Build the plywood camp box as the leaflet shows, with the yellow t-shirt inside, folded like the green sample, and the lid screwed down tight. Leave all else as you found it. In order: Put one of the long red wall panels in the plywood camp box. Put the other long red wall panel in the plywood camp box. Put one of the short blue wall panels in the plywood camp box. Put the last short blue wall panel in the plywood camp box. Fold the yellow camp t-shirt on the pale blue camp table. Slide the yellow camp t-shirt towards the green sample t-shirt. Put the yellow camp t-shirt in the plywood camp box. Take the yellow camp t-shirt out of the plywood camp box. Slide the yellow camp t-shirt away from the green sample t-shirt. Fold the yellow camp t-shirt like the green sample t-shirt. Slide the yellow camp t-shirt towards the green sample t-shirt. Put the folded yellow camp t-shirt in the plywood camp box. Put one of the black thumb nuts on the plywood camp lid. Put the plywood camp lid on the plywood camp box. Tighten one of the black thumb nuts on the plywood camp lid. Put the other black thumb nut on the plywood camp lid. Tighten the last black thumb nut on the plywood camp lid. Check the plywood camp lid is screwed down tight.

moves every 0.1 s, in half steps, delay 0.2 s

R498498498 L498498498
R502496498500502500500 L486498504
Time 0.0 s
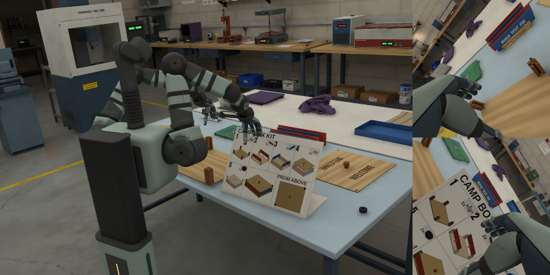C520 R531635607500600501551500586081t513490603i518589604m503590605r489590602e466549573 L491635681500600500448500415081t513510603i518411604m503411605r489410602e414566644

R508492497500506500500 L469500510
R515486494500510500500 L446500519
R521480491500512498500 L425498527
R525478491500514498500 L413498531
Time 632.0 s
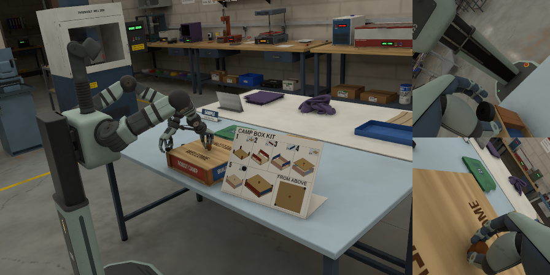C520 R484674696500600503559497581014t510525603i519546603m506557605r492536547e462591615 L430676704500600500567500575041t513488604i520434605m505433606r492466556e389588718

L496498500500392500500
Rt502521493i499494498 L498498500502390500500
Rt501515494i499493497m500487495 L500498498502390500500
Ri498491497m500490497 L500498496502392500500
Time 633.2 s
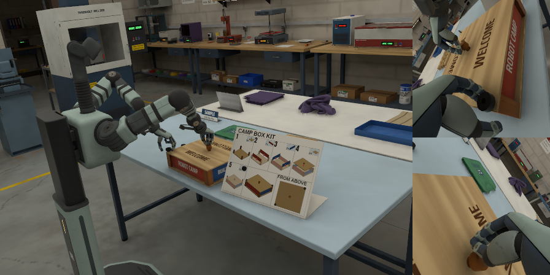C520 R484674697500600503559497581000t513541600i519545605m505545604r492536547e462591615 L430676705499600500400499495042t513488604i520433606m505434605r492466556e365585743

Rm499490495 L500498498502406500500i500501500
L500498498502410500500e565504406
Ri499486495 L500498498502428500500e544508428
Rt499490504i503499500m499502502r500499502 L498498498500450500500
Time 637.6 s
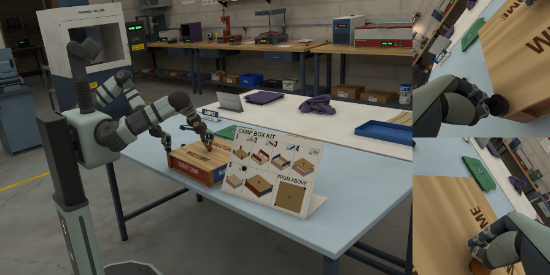C520 R484674696500600503559498580000t511535602i520540605m504544605r491535550e462591615 L430676705500600500446500416000t514459602i520454605m505462603r492466555e387580712

Ri500501500 L504502498498568500500t503477485m499509495r500500498
Rt501501500 L502500498498574500500i496516492r500500498
Rm500499499 L502500496498576500500m499506496r500500498
Ri500501500 L501500494500576500500r500500498
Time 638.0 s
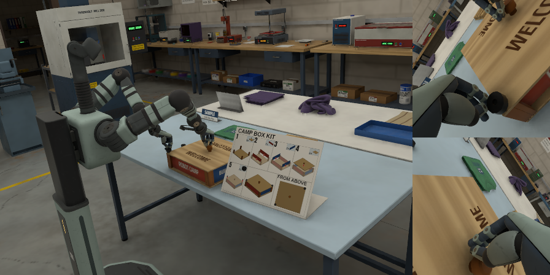C520 R484674696500600503559498580000t511536603i520540605m504544605r491535550e462591615 L431676706500600500418500443000t513455600i520456604m504468600r492466552e382579721

L501500492500576498500r500500498
L501500490498576500500r500500498
L501500490498568500500r500500498
L500498496498538498500r500499498
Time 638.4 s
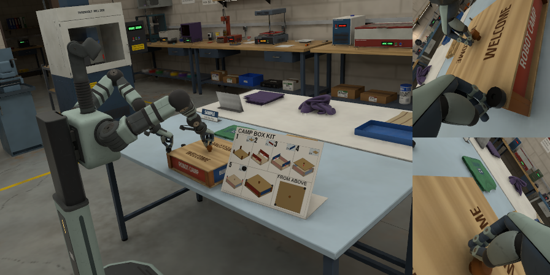C520 R484674697500600503559498580000t511535603i519540605m504543605r491535550e462591615 L432676706500600501400500495000t513455600i519456604m504468600r492466550e369582738

hold
L495498495500502500500t504483490i497514494m500504498r500499498
Lt502491495i499509497m499500500r500499498
Lt501499499i500505499m500496502
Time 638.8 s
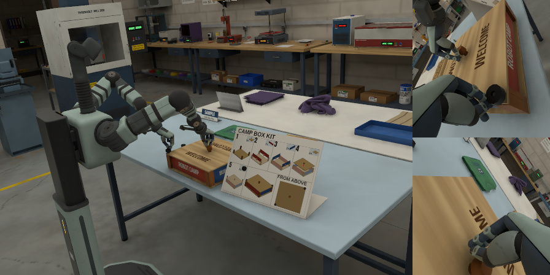C520 R484674696500600503559498580000t511535603i519540605m504543605r491535550e462591615 L433676706500600500402500518000t513455600i519456604m504468600r492465548e363585745

Lt499506502i500502500m500493503r500499498
L495500493t499507502i499501500m500493503r500499500
Lt499506502r500500502
Li500501500r500501504
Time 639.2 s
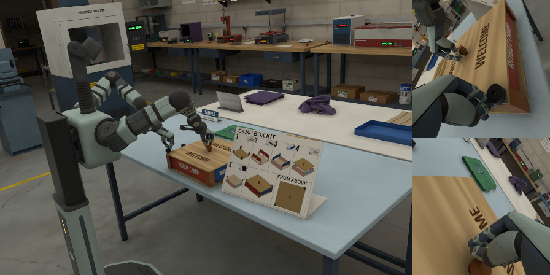C520 R484674696500600503559498580000t511535603i519540605m504543605r491535550e462591615 L433676706500600500402500518000t514458601i521455606m504466600r492464545e363585744

L495498495m500495503
R498500498 L495496495r500501503
R496502500 L495492495
R496504500 L495486495m500495503
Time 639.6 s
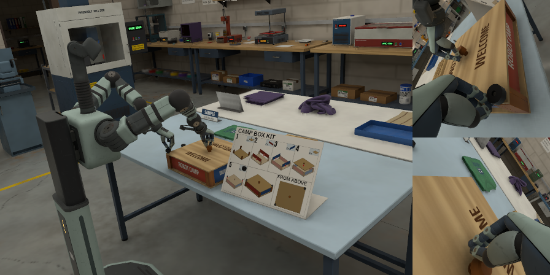C520 R484674696500600503559498580000t511535603i519540605m504543605r491535550e462591615 L433676706500600500402500519000t514460602i521454606m504464601r492465549e363585745

R496504500 L495482495i500502499m500495502
R496504500 L498480496e494498503
R498504500 L498482496
R498504500 L498486496i500501500
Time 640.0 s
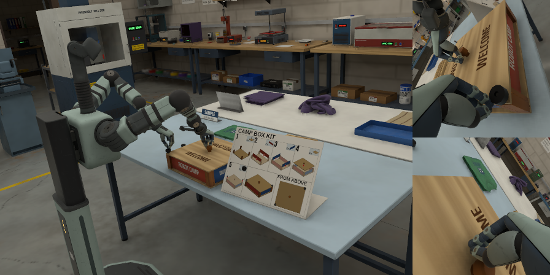C520 R483675697500600503559498580000t511535603i519540605m504543605r491535550e462591615 L432674706500600500402500519000t514461602i521455606m504463602r492465550e362584744

R498502500 L498490496
hold
hold
hold
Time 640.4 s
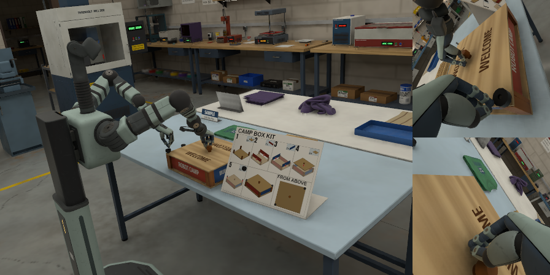C520 R483676697500600503559498580000t511535603i519540605m504544605r491535550e462592616 L432671705500600500402500519000t514461602i521455606m504462602r492465550e361583745

L498500500500492500500t499504501i500501500m499496502r500500501
L498498498500484500500t498513502i501492501m500487503r500501502
R498500498 L499498494500476500500t498524502i501485501m500479503r500501504
L499498492500468500500t498526502i500478500m499474502r500501504
R498502498 L499498492500464500500i499484499m501481500
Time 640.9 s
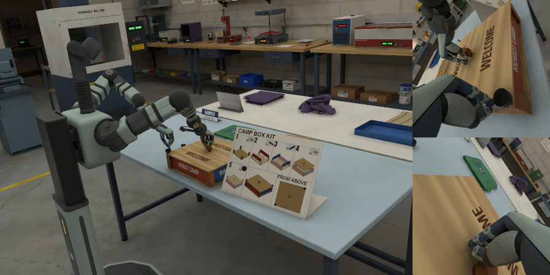C520 R483676697500600503559498580000t511535603i519540605m504544605r491535550e462592616 L432671705500600500401500513000t514464602i521454607m504458603r492465551e362582743

L499498494502464500500t500509500m501489500
R498500500 L497500494502464500500i499497499
L497500494500464500500
R498500500 L497498494500464500500t501500500i499499499m501500500
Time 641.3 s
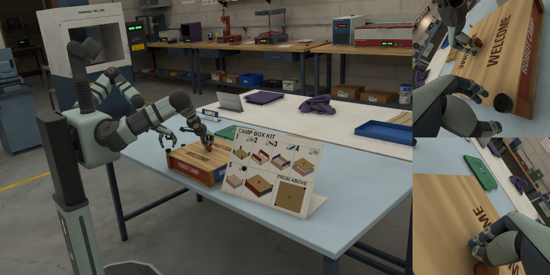C520 R483677697500600503559498580000t511535603i519540605m504544605r491535550e462592616 L432671704500600500401500488043t512488604i521434606m504433605r492466555e368578736

L499498492500464500500
R498500500 L499498492500464500500
R498500500 L497498494500464500500e531502460
L497500494500464500500
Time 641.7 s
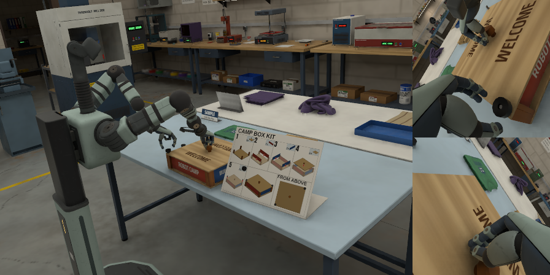C520 R483677697500600503559498580000t511535603i520540605m504543605r491535550e463592617 L432671703500600500408500462045t512489604i520432605m505432605r492466555e375575726

R498502500 L497502494500464500500
L499498494500464500500
Rt501505498i500499499m500498499r500500501 L499498494500464500500
R498504500t503514494i498494497m500493497 L497500494500464500500
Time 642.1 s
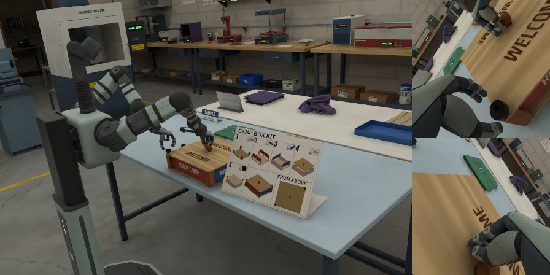C520 R484677698500600503559497580000t511535603i519540605m504543604r491535550e463592617 L432672701500600500421500439045t513489604i520432605m506432605r492466555e381575717

Rt504521489i497490495m500490494r500500499 L497500494500466500500
Rt504520490r500500498 L497498494502472500500
Rt505519491m500491495 L498498496502480500500
Rt505518492m501492496r500501498 L498500498500490500500
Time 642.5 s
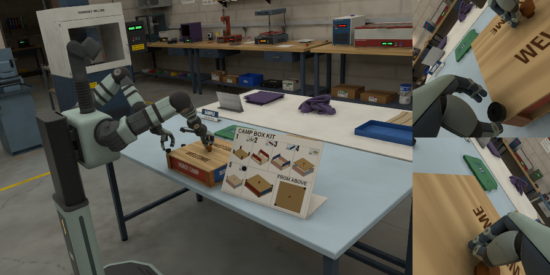C520 R484677698500600503559497580000t511538602i519537604m504542604r491535551e463593617 L432672700500600500440499420045t513489604i520432605m506432605r492466555e386576709

Rr500501498
hold
Rt504518491i498493496
hold
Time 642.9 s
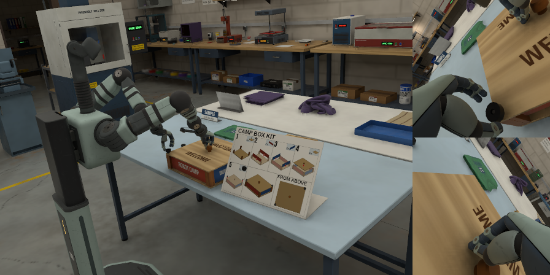C520 R484677697500600503559497580000t511539602i518537603m504541603r491536548e463593617 L432672699499600500448500415045t513489604i520432605m506432605r492466555e387577706

L498504498
Rm500491495 L498510498
L498514498
L496514500
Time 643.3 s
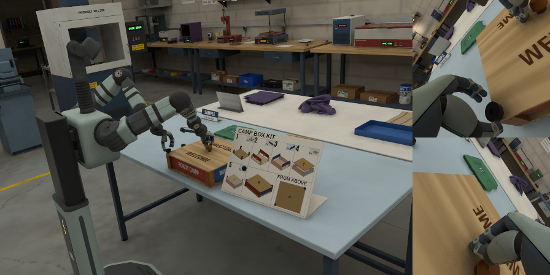C520 R484677697500600503559497580000t511539602i518537604m504541604r491536547e463593617 L432672699499600500448500415045t513489604i520432605m506432605r492466555e387577706

Rt505518491 L496512500
L498510500
Rm502493496
hold
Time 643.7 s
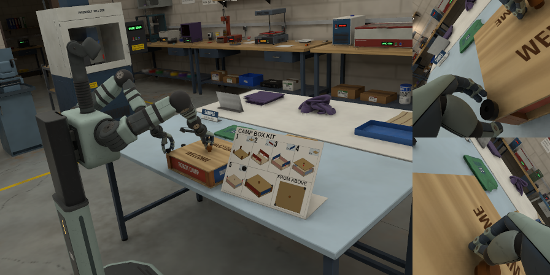C520 R484677698500600503559497581000t510540602i517537603m502540603r491536547e463593617 L432675699499600500448500415045t513489604i520432605m506432605r492466555e389579706

hold
L496500500t500496500i500504500m500503500
Lt500495500i500505500m500505500
Lt500495500i500505500
L498500498t500496500i500505500m500505500
Lt500496500i500505500m500505500
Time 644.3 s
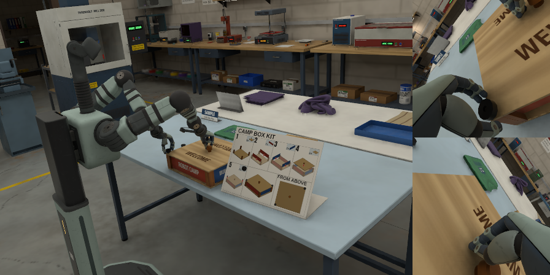C520 R484677698500600503559497581000t510540602i517537603m502540603r491536547e463593617 L432676699499600500448500415039t513486604i520435605m506434605r492466555e389580706

Li500504500
Lt500497500i500504500m500505500
Lt500496500i500504500m500504500
Lt500501500i500504500m500504500
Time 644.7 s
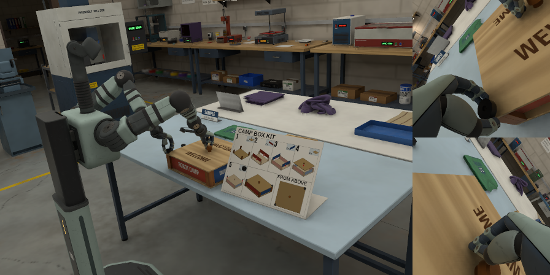C520 R484677698500600503559497581000t510540602i517537603m502540603r491536547e463593617 L432676699499600500448500415029t513482604i520441605m506440605r492466555e389580705

Li500505500m500505500
Lt500494499i500502499m500502499
Lt502479495i499509498m499508497r500500498
Lt503467488i498514495m499513494
Lt504468487i497516494m499514493r500500497
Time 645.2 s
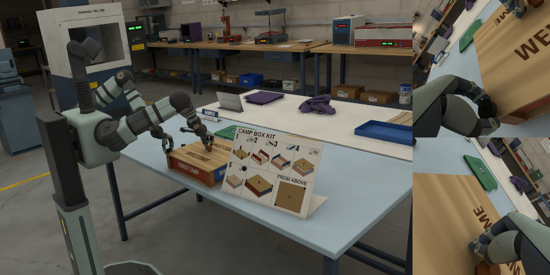C520 R484677698500600503559497581000t510540602i517537603m502540603r491536547e463593617 L432676699499600500448500415024t513481604i520445605m506445605r492466555e389580705

Lt503477492i498512496m500511495
Lr500500498
L498498502t504477492r500500498
Lm499510496r500500498
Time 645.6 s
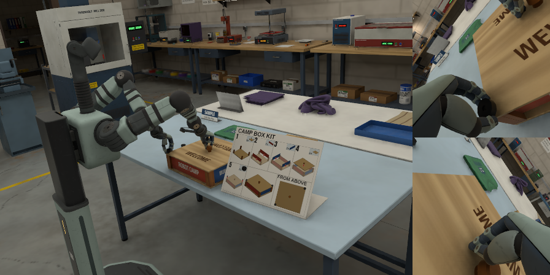C520 R484677698500600503559497580000t510540602i517537603m502540603r491536547e463593617 L432676699499600500448500415021t512479604i520445605m506446604r492466552e389580705

hold
Lt504473490i497514495m499512495r500500498
Lt504470488i497516494m500513494
Lt505467485i497517493m500515493r500499498
Lt504470487i498516494m500513494
Lt505467485i498517493m499514493
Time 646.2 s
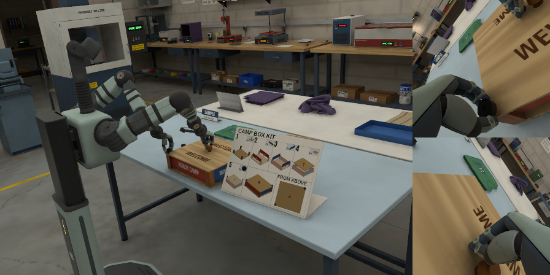C520 R484677698500600503559497580000t510540602i517537604m502540603r491536547e463593617 L432676699499600500448500415021t512479604i519445605m505446604r492466549e389580706

Lr500499499
hold
Lm500514494
L498498502500520500500
L498498502500556500500
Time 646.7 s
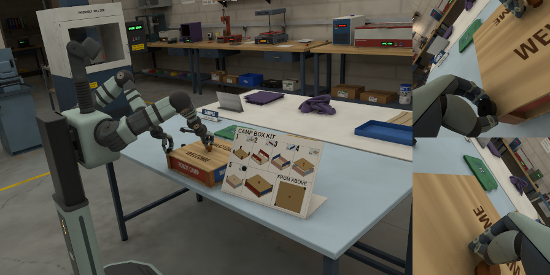C520 R484677698500600503559497580000t510540602i517537604m502541603r491536547e463593617 L432676699499600500448500415020t512478604i520445605m504446604r492465547e389580706

Ri499492496 L498498500498584500500e458490584
L498500500498592498500
L498500500498594498500t502470487i498516494m500512494r499499500
L498500500500592500500t501476491i499514495m501509496e434506590
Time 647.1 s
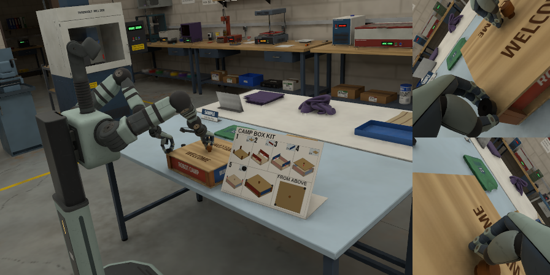C520 R484677698500600503559497580000t510540602i517537604m502541603r491536547e463593617 L432676699499600500421499438020t514478604i519445605m504447604r492464547e384578715

L498498498500574498500t501471488i498517494m501511495
L498498498500538498500t501468486i498519493m500513494
L498498498498512500500t500470487i498517494m499512494
Lt499478492i498513495m500509496
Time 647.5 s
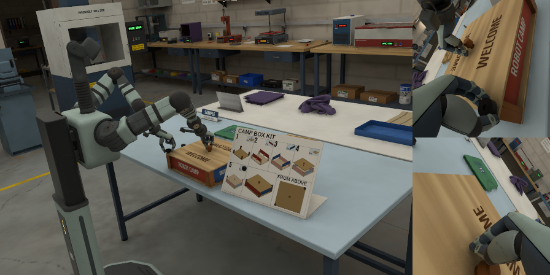C520 R484677698500600503559497580000t509540602i516537604m502541603r491536547e463593617 L432676699500600501400500497020t514478604i520444605m505446604r491464547e372579733

hold
L498498498500516500500i498513496
L498500498500548500500
L496500500498572500500
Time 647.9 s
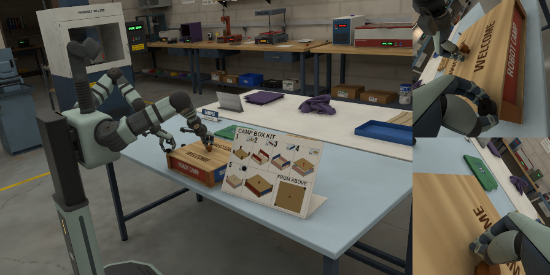C520 R484677698500600503559497580000t509540602i516537604m502541603r491536547e463593617 L432676699500600500400500502021t513478604i520444605m505446605r491464547e370580735

L496498500498580500500
L496500498500582500500t501476491i498515495m499511495
L496500498500582500500t502473490i498516495m499513495
L496498500500582500500t503470488i497518494m499515494
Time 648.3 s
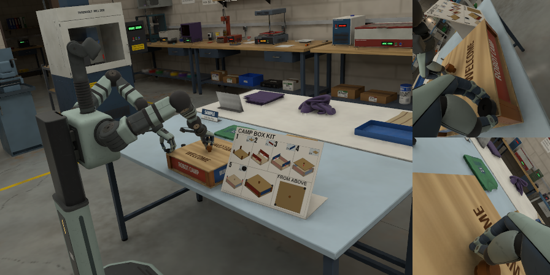C520 R484677698500600503559497580000t509540602i516537604m502541603r491536547e463593617 L432676699500600499411500546021t512478604i520444605m506445605r491464547e365584742

L496498500500582500500t503469486i497519493m500515493
L496498500500566500500m500516493
L496498500500534500500
L496498500500510500500
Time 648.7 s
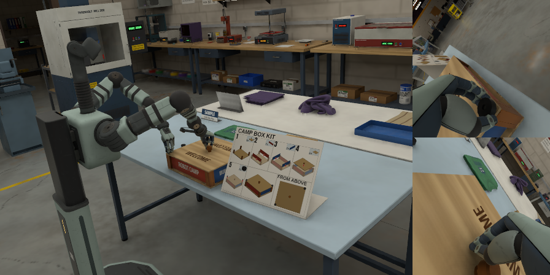C520 R484677698500600503559497580000t509540602i516537604m502541603r491536547e463593617 L432676699500600500454500589020t512477604i520444605m505445605r491464547e369586741

hold
hold
L496500500502534502500t505470486
L496500500502568502500
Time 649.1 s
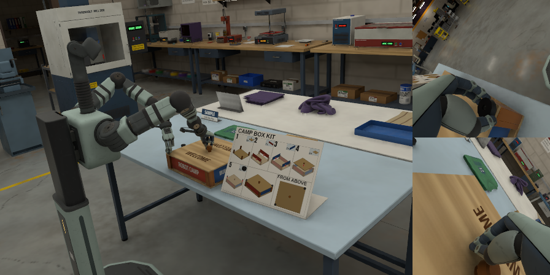C520 R484677698500600503559497580000t509540602i516537604m502541603r491536547e463593617 L432676699500600499468501595020t510477604i521444605m506444605r491464547e371587740

R498504498 L498498500500582500500
L498498500500582500500t506470486m499517492
L498498500500584500500t506473489i496518493m499515493
L498498500500584500500t505479493i497514495m499512495
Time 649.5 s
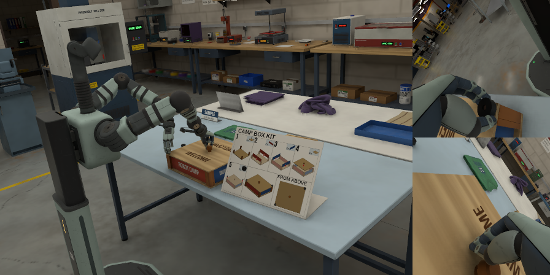C520 R484677698500600503559497580000t509540602i516537604m502541603r491536547e463593617 L433676699500600499508501600020t510477604i521444605m506444605r491464547e379587733

L496498500502582500500t505476491i497516494m499513494
L496498500502576500500t504472488i498518493m499514493
L498498502500550500500t504469486i497520492m499516493
Lm499515493
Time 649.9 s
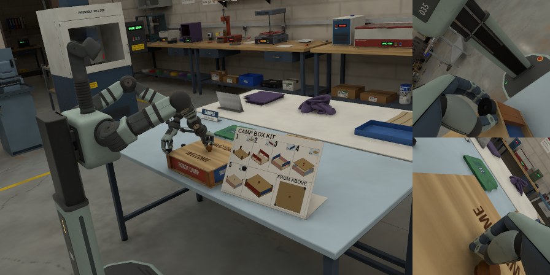C520 R484677698500600503559497580000t509540602i516537604m502541603r491536547e463593617 L433676699500600500565500576021t513478604i520444605m506445605r491464547e390589718

hold
hold
Lt502476491i499515495m500511495
Lt501492498i500505499m500504499
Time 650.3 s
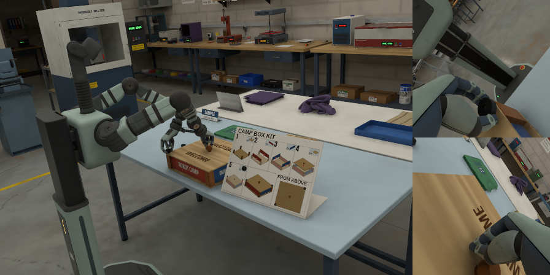C520 R484677698500600503559497580000t509540602i516537604m502541603r491536547e463593617 L433676699500600499581501559020t513477604i519444605m505445605r491464547e393590712

L498496502t500501500i500499500m500499500
hold
Lt500501500i499500500
Li499500500m500500499
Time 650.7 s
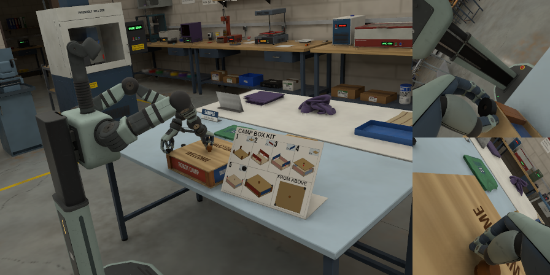C520 R484677698500600503559497580000t509540602i516537604m502541603r491536547e463593617 L433676699500600500580501559024t513479604i520442606m505443605r491464547e393590711

Lt500503500i499498500m500498500
Lt500507500i500494500m500494500r500501502
Lt500508500i501490499m500490500r501502505
Li501494500m500492500r501502506
Li501498500m500496500r500501505
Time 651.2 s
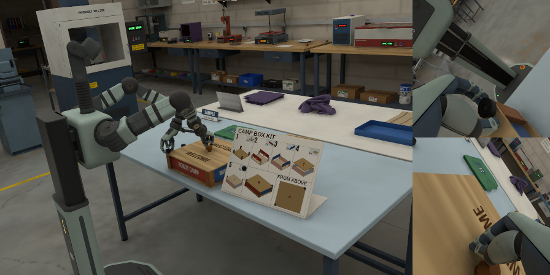C520 R484677698500600503559497580000t509540602i516537604m502541603r491536547e463593617 L433676699500600500580500560033t513484604i519437606m505439605r491464548e393590712

Lr500501504
Lm500501500
hold
L496500500500498500500
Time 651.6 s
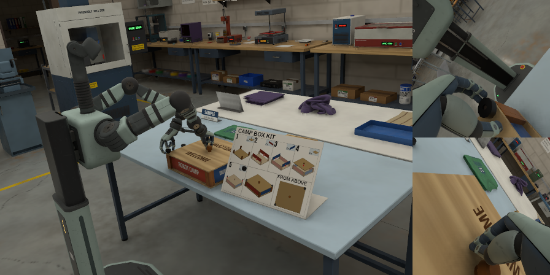C520 R484677698500600503559497580000t509540602i516537604m502541603r491536547e463593617 L433676699500600500580500560042t513488604i520433606m505433605r492466554e393590712

L496500502500488500500
L495500505500474500500
L495500505500440500500
L496498502502408500500
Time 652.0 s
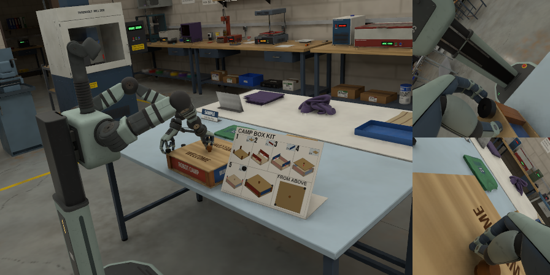C520 R484677698500600503559497580000t509540602i516537604m502541603r491536547e463593617 L433676699500600500576500565042t513488604i520433606m505434605r492467555e392590713

L496498502500396500500e437494596
L498498500500394500500
L498500500500392500500
L498498500502392500500
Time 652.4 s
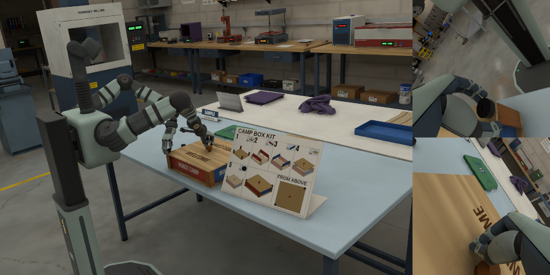C520 R484677698500600503559497580000t509540602i516537604m502541603r491536547e463593617 L432676700500600500519500598042t513488604i520433606m505434605r492467555e383588728

L500498500502392500500
L500498500500392500500e453496532
L500500498500392498500
L500498500502392498500
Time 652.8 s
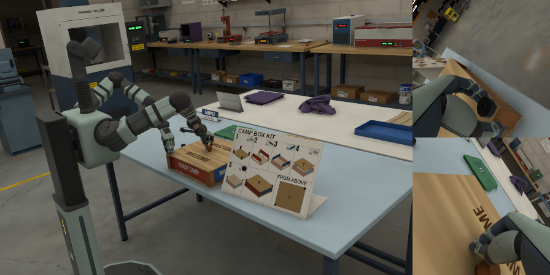C520 R484677698500600503559497580000t509540602i516537604m502541603r491536547e463593617 L432676700499600500442499582042t513488604i520433606m505434605r492467555e368586742

L500498500502398500500e521478471
L502498500502404500500e541480455
L502500500502406500500
L500500498500408500500
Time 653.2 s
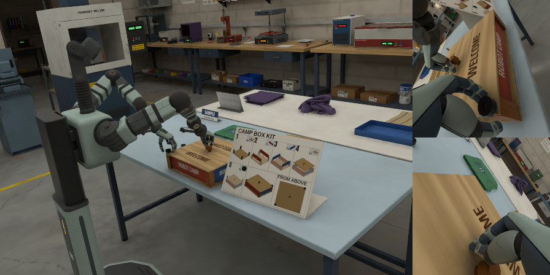C520 R484677698500600503559497580000t509540602i516537604m502541603r491536547e463593617 L432676700499600500402499517042t513488604i520433606m505434605r492467555e366582741

L500498498500406498500
L502498500502402500500
L500498502502402500500e559510400
L498498500502422500500
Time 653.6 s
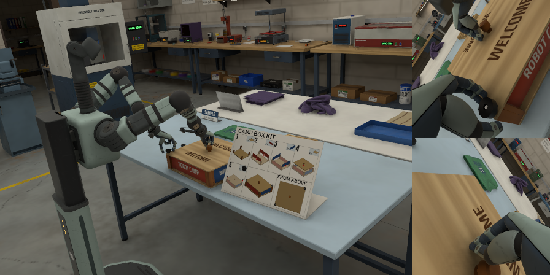C520 R484677698500600503559497580000t509540602i516537604m502541603r491536547e463593617 L432676700499600499413499451042t513488604i520433606m505434605r492467555e379577722

L496500500500448500500
L498500500500476500500
hold
hold
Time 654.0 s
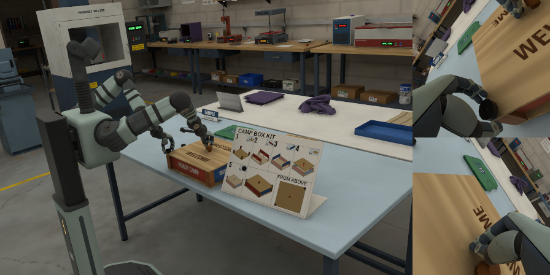C520 R484677698500600503559497580000t509540602i516537604m502541603r491536547e463593617 L432676699499600500447499415042t513488604i520433606m505434605r492467555e388579706

L498500500500500500500
hold
Lt500498500i500503500m500502500
L496500500t500495500i500505500m500505500
L496502500i500505500
Lt499496500i500506500m500505500
Lt499496500i500506500m500505500
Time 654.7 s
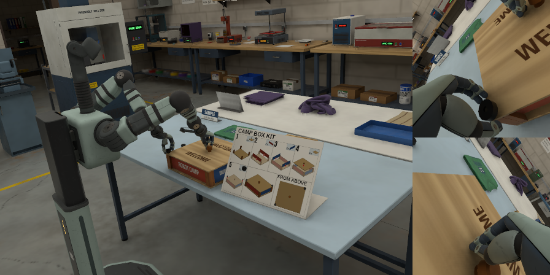C520 R484677698500600503559497580000t509540602i516537604m502541603r491536547e463593617 L432676699499600500448500415038t513486604i520436606m505436605r492467555e389579705

Li500506500m500505500
Lt500497500i500506500m500505500
Lt500502500m500505500
Li500501499m500505500
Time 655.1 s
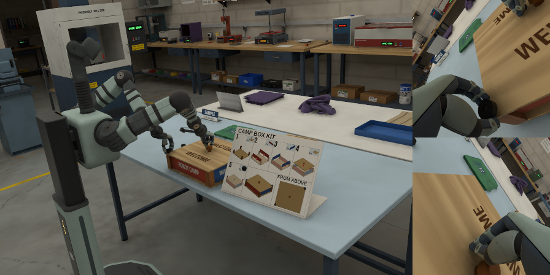C520 R484677698500600503559497580000t509540602i516537604m502541603r491536547e463593617 L432676699499600500448500415027t512482604i520443606m505442605r492467555e389580705

Lt500498500i500504499m500501500
Lt501482496i499510497m500506497r500499499
Lt503472491i498515495m500511494r500500497
Lt502474492
Li497515495m499512495r500500498
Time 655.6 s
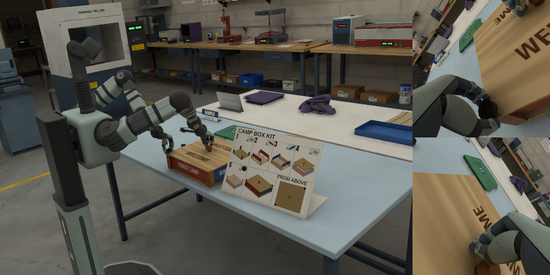C520 R484677698500600503559497580000t509540602i516537604m502541603r491536547e463593617 L432676700499600500448500415024t512482604i521445605m505446605r492466555e389580705

L498498500r500500498
L498498500500512500500r500500498
L498498500500546500500r500500498
L498498500500578498500
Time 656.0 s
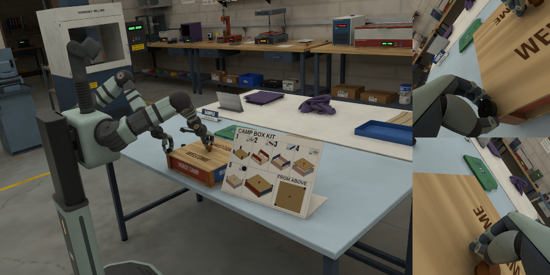C520 R484677698500600503559497580000t509540602i516537604m502541603r491536547e463593617 L432676699499600500447500415022t512480604i520446605m504446605r492466552e389580705

L496500500498592498500r500500498e449494599
L496500500498592500500t502474491i498515495
L496500500500590500500t503471489i497518494m500513494r500499498e437506596
L496500500500582500500t503468487i497520493m500515493
